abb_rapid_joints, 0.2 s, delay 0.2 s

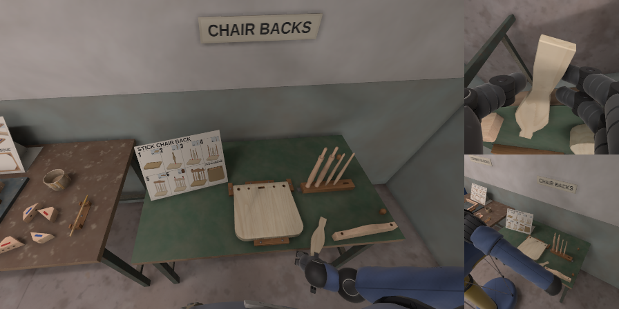R joints 21 62 -94 123 18 -78 2, 371 -363 8, 36 -30 -88, 37 91 -16, 35, tips 0 -29 176, 15 28 177, -15 29 178. Torso joints 904. Base. Camera 131 -11 997, 66 -2 -75, -3 -100 0
MoveAbsJ [21.2,61.6,-94.0,122.5,18.0,-78.2,1.9], vmax, fine, tool0;
g_MoveTo 34.7;
Set_thumb [0.0,-28.8,176.1];
Set_index [15.2,28.1,177.4];
Set_middle [-15.2,28.7,178.1];
Set_torso [904.1];
Set_base [0.0,0.0,0.0];

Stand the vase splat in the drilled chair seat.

MoveAbsJ [16.5,61.8,-87.3,122.7,12.9,-77.7,3.4], vmax, fine, tool0;
g_MoveTo 39.4;
Set_thumb [0.0,-31.6,177.0];
Set_index [15.2,30.1,178.4];
Set_middle [-15.2,30.8,178.1];
Set_base [-0.1,0.0,0.0];
